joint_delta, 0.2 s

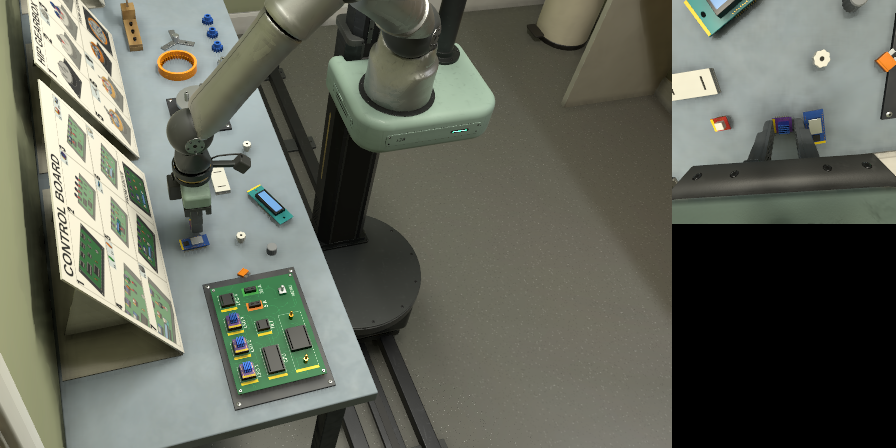R joints 49 44 -24 104 27 38 4, 237 -474 24, 0 0 -100, 100 -6 0, 26. Torso joints 530. Base. Camera 1128 -618 1087, -59 29 -76, 31 94 11

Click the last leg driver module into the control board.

R500500500500500500500474 B500500500
